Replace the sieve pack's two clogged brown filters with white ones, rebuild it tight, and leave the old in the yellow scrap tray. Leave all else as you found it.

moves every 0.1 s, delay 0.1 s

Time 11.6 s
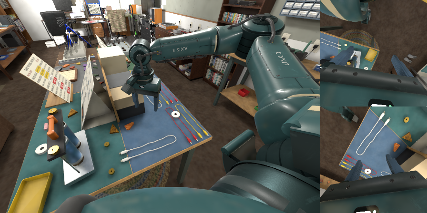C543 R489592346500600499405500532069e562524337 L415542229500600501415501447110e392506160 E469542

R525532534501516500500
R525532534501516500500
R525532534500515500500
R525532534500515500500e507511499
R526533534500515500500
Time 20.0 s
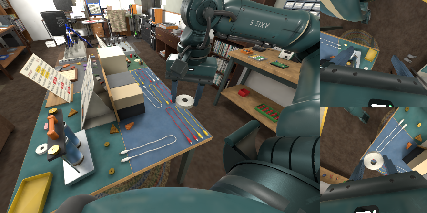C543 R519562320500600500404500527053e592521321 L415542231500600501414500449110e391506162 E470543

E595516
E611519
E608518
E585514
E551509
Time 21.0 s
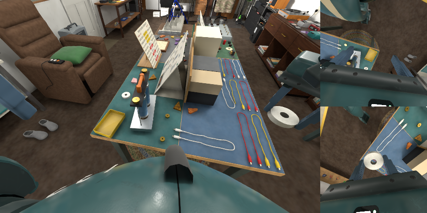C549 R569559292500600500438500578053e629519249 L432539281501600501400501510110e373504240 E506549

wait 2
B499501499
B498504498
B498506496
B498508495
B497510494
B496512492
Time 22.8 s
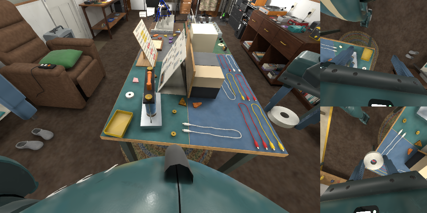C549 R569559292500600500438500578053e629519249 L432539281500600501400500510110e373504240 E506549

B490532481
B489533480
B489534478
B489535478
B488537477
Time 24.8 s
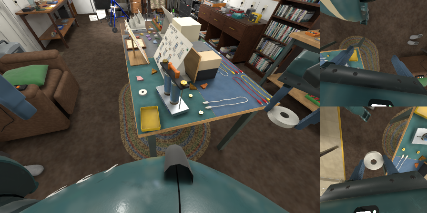C549 R569559292500600500438500578053e629519249 L432539281501600501400501510110e373504240 E506549

B488537477
B488536478
B489535478
B489533479
B489532480
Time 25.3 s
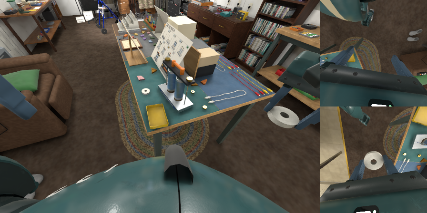C549 R569559292500600500438500578053e629519249 L432539281501600501400501510110e373504240 E506549

B490531481
B491530482
B491528483
B491526484
B492524484
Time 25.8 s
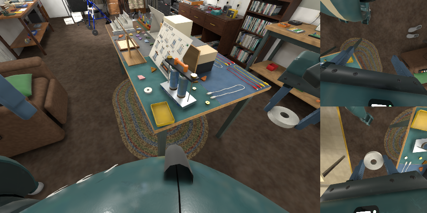C549 R569559292500600500438500578053e629519249 L432539281501600501400501510110e373504240 E506549

B493522486
B493521487
B494519488
B494517489
B495515491
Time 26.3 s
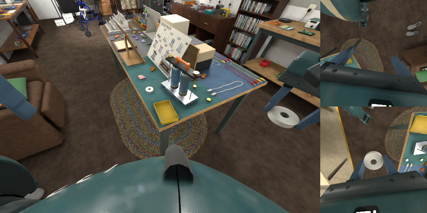C549 R569559292500600500438500578053e629519249 L432539281501600501400501510110e373504240 E506549

B496513492
B497510494
B497508495
B497506496
B498504497
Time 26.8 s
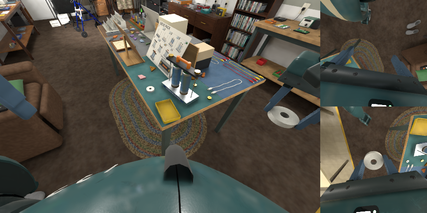C549 R569559292500600500438500578053e629519249 L432539281501600501400501510110e373504240 E506549

hold
B501502499
B502503497
B502506494
B503509490
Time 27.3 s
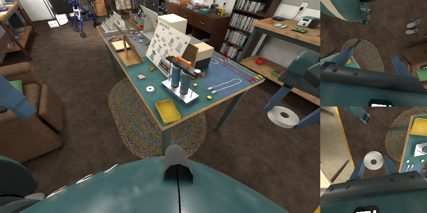C549 R569559292500600500438500578053e629519249 L432539281501600501400500510110e373504240 E506549

B505512487
B507514485
B508516482
B509519479
B510521476
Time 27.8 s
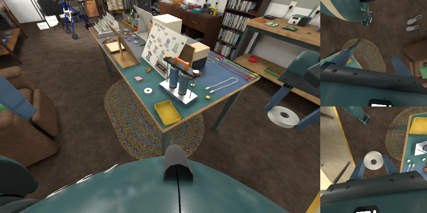C549 R569559292500600500438500578053e629519249 L432539281500600501400500510110e373504240 E506549

B511523474
B512526472
B512528470
B514529467
B515531465
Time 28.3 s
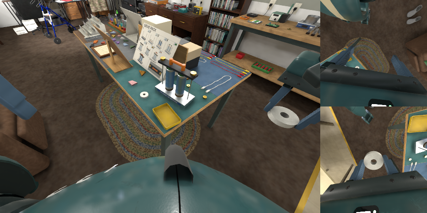C549 R569559292500600500438500578053e629519249 L432539281501600501400501510110e373504240 E506549

B516533464
B516534463
B517535461
B517536459
B518537458
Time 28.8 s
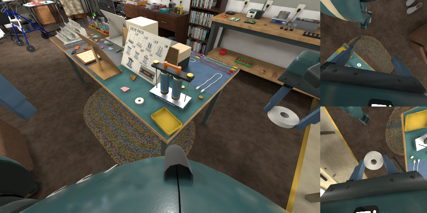C549 R569559292500600500438500578053e629519249 L432539281501600501400500510110e373504240 E506549

B518538458
B519538457
B519538457
B519539457
B518539457
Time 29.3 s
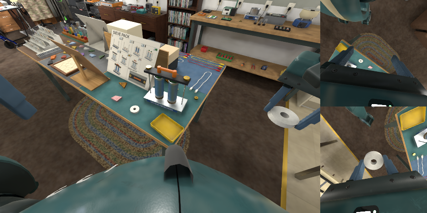C549 R569559292500600500438500578053e629519249 L432539281500600501400500510110e373504240 E506549

B518538457
B518538458
B518538458
B518537459
B518535460
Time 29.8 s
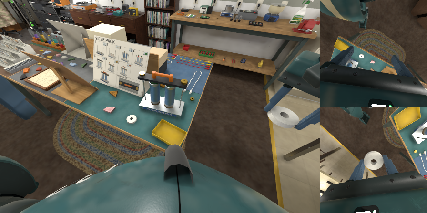C549 R569559292500600500438500578053e629519249 L432539281501600501400501510110e373504240 E506549

B517534461
B516533463
B515532465
B514530467
B513529468
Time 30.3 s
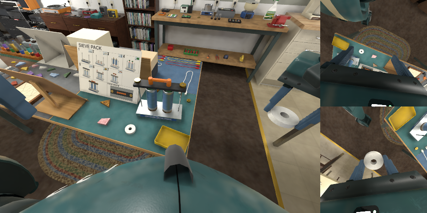C549 R569559292500600500438500578053e629519249 L432539281501600501400501510110e373504240 E506549

B512527470
B512524473
B511522476
B509520478
B508518480
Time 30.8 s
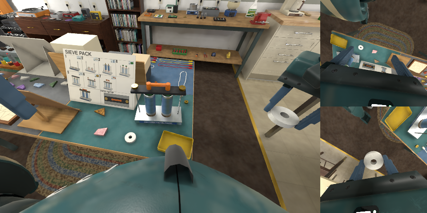C549 R569559292500600500438500578053e629519249 L432539281501600501400501510110e373504239 E506549

B507515483
B505512486
B504509490
B503507492
B502505495
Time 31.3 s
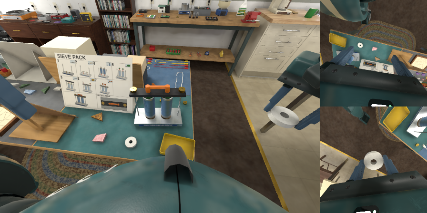C549 R569559292500600500438500578053e629519249 L432539281501600501400501510110e373504240 E506549

hold
hold
hold
hold
hold
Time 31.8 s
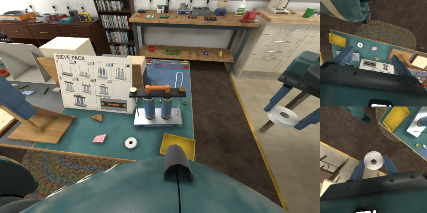C549 R569559292500600500438500578053e629519249 L432539281501600501400500510110e373504240 E506549

hold
L500500501500499499500
L499500502500497498500
L497501505501494497500
L495501508501491495500
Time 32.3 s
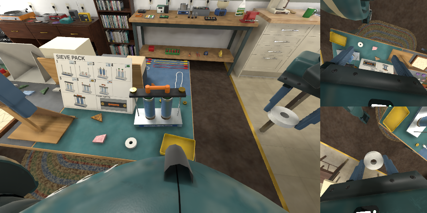C549 R569559292500600500438500578053e629519249 L432539282503600501400503505110e372506240 E506549

L494502511501489492500e493520502
L494504513500487491500
L495505515499485490500
L495507518498483489500e492532511
L496510521497482488500e493536513
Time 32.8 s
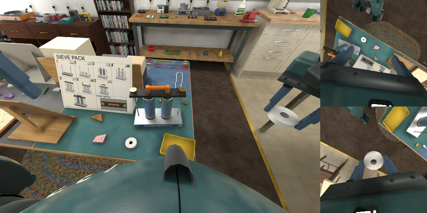C549 R569559292500600500438500578053e629519249 L429542290521598503405521479110e367521243 E506549

L499512523495482488500e496537521
L504514525494483489500e499535527
Re500500500 L509516527492484491500e503534531
L514517528491485492500e507533536
L520517529490486494500e511529540
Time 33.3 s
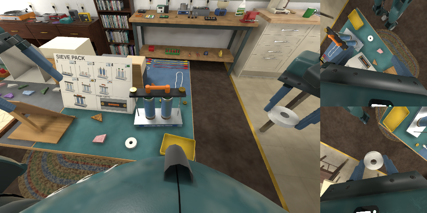C549 R569559292500600500438500578053e629519249 L432550304539592500422533447110e367541259 E506549

L526518528489487497500e515523542
L531516527490489500500e520517545
L535515526491490503500e525511547
L538513523492491506500e529504547
L539512520494492509500e529497543
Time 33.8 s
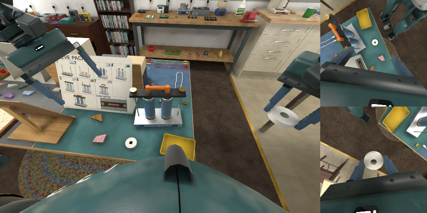C549 R569560292500600500438500578053e629519249 L450559319538592490435519426110e380549284 E506549

L537511517496492510500e531492539
L534509515498492512500e531488535
L532507513500492513500e531484531
L528506511502493512500e530483526
L524505509504493512500e527482521
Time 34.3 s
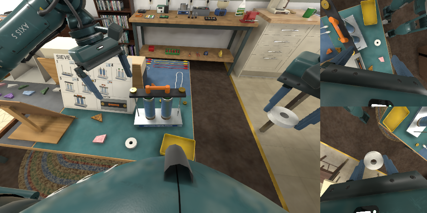C549 R569560292500600500438500578053e629519249 L469563326517598491444502417110e397542303 E506549

L519504508504494511500e524483517
L515503507504495509500e520484512
L511503505504496507500e517487509
L508501504504497505500
L505500502502498503500
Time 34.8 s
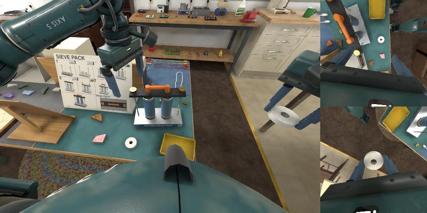C549 R569559292500600500438500578053e629519249 L477564330501600499452500412110e407534309 E506549

L502500501501499501500
hold
hold
R490509502500501500500 L506501509500496500460e505492502
R479520505500502500500 L514502518500491500460e513484505
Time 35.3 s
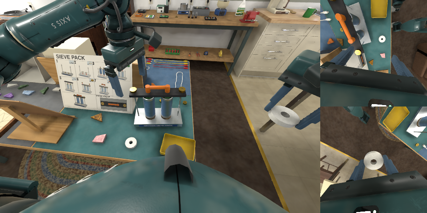C549 R568561293500600500438500579053e629518251 L478565332500600500455500411107e409532310 E506549

R470528508500503500500 L520503524500487500460e519483507
R465532508500503501500 L523505526500484500460e523488508
R463533508500503501500 L524506527500483500460e528492509
R462534508501504501500 L523508526501483500460e526500508
R462534509501504501500 L522513523501484500500e525503507
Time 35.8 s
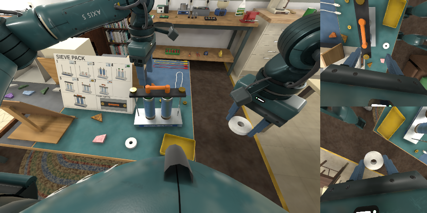C549 R549578297500600500443500582053e619516270 L490568345499600500482500402062e422527314 E506549

R462534509500504501500 L519518519500485499500e522506506
R463534509500504500500 L513518513501488499500e514508504
R462534509501504500500 L506515507501492500500
R462534509501505501500 L502508502
R462533508501505501500 L500503500
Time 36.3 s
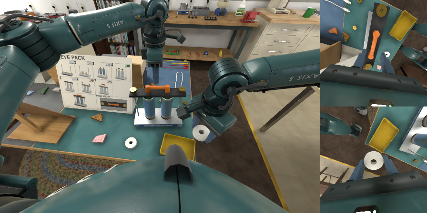C549 R529597301500600500450500587053e600521291 L497576351500600500501500400040e429530316 E506549

R463534508500504501500
R463534509500504501500
R462534510501505501500
R463535509501505500500e459521516
R463535508500504500500
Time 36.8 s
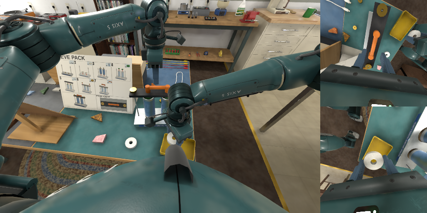C549 R509615306500600500457500590053e578532303 L496575351500600500501500400040e429530316 E506549

R463535509500504501500
R464535509501504501500
R466536508501504500500
R472533507500503500500
R480529505500502501500
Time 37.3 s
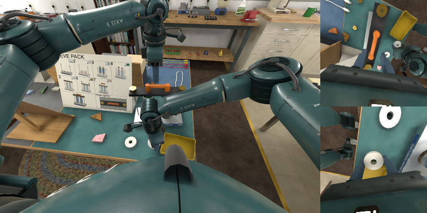C549 R490633310501600499463501593053e558546306 L496574351500600500501500400040e429529316 E506549

R489522503
R497515501
R500509501
R500506501
R500503500500501500500
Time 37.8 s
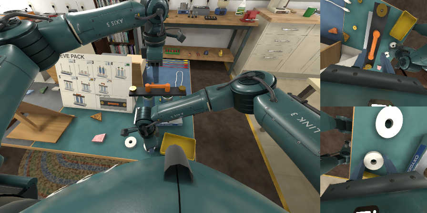C549 R487641310500600500464500593053e554552305 L496574351500600500501500400040e429529316 E506549

hold
hold
R500500500
R500502500
R500503500
R500503500
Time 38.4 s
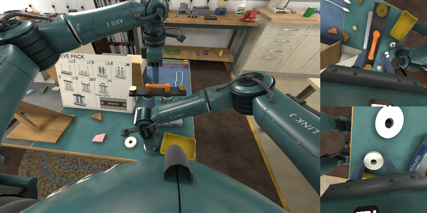C549 R488642310500600500465500594053e554552305 L496574351500600500501500400040e429529316 E506549

R500500500
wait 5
R500500500500500500516
hold
hold
hold
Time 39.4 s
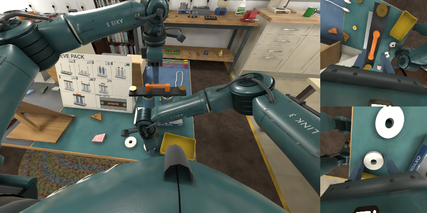C549 R488642310500600500465500594067e554552305 L496574351500600500501500400040e429529316 E506549

hold
hold
L503510501
L505521501500500501500
L504527501
L501527501
